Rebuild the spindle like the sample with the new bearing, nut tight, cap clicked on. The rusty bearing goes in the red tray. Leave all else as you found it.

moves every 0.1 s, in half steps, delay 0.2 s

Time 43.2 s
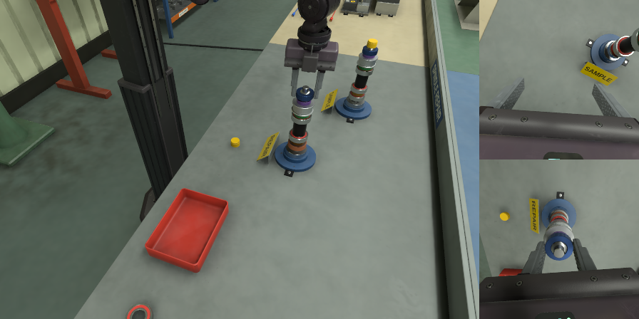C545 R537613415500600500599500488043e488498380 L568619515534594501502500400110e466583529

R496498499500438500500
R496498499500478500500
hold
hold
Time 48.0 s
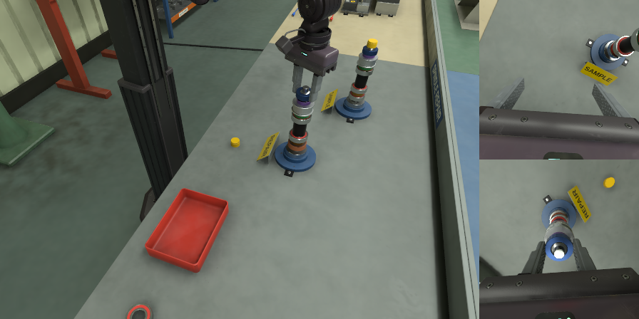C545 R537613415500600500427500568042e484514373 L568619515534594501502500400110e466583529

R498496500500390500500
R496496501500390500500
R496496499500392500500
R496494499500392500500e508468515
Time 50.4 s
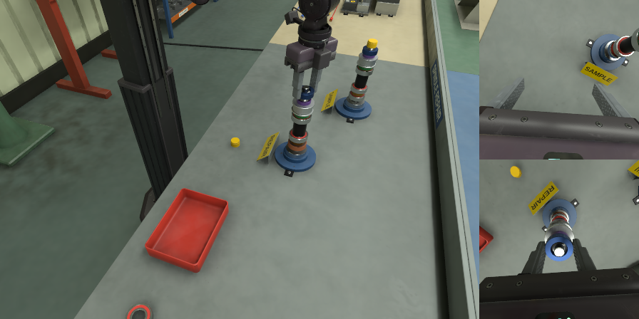C545 R537611416500600500585500553042e489493383 L568619515534594501502500400110e466583529

R495446503500502500500
R487454516500506500500
R474478537500516500500
R463506557500524500500
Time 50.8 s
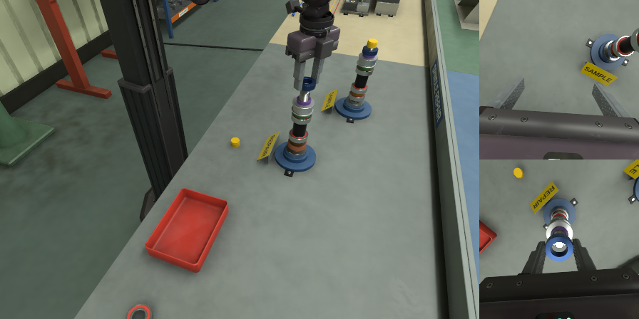C545 R536604416500600500585500553042e487488382 L568619514534594501502500400110e466583529

R458528569500528500500
R454542572500530500500
R458554562502530500500
R465564548501532498500
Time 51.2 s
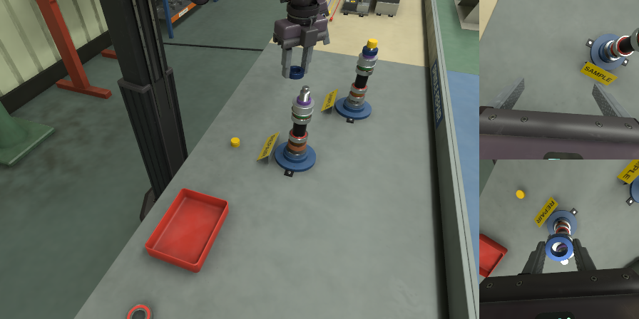C545 R531603425500600500591500541042e488490384 L568619514534594501502500400110e466583529

R467576539500534498500
R466584538500534500500
R466586536502534500500
R468586535500534500500
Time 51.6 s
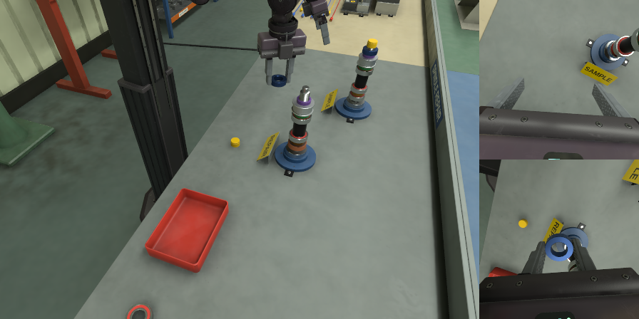C545 R523616438500600500598500518042e494503388 L568619515534594501502500400110e466583529

R467586533500532500500e499592519
R465586532500530498500e489596513
R460586531500532498500e484592519
R462586530500532500500
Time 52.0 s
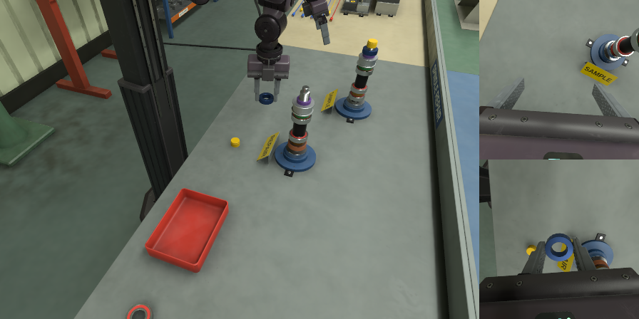C545 R516636446499600500600501492042e496522393 L568619515534594501502500400110e466583529

R467578525502528500500e474580519
R472566521501524498500e470570514
R482548509500514498500e481546513
R492530502500504500521
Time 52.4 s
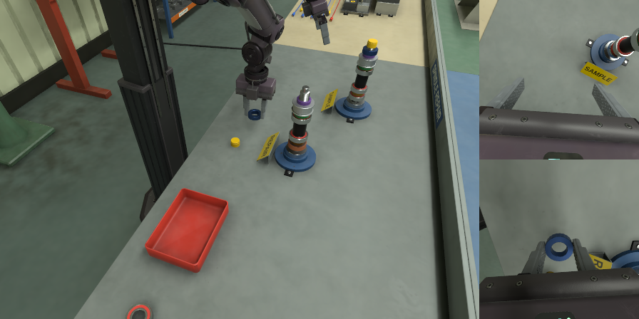C545 R508658453499600500594501466042e491541398 L568619515534594501502500400110e466583529

R498514500
R500502500
hold
hold
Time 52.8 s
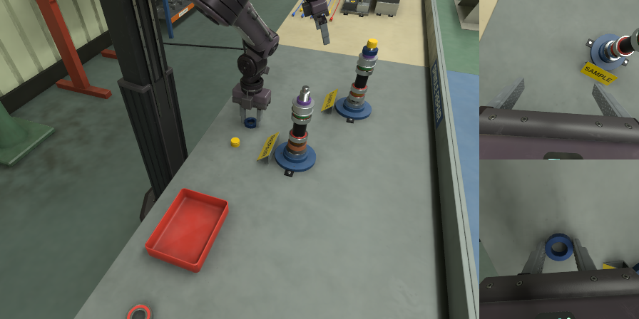C545 R506666455500600500591500460049e489548400 L568619515534594501502500400110e466583529

hold
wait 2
R492486484505506497500
R485468465513512493500
R486448444516516490500
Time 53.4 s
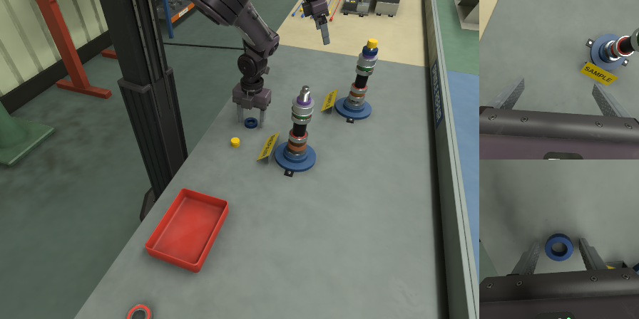C545 R506666455500600500592500460063e489548400 L568619515534594501502500400110e466583529

R489434433520518489492
R504426433526524481500
R519422435529530476500
R530418439527530475500e386462399
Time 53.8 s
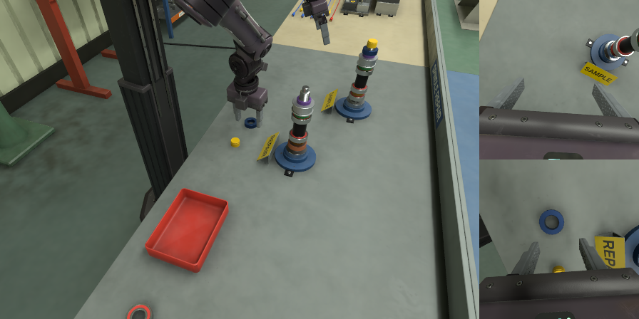C545 R503655444507599511586499449063e482539379 L568619514534594501502500400110e466583529

R536418439523526476500e385468420
R538420437521526478500
R539420436523526478500
R539420436523524478500
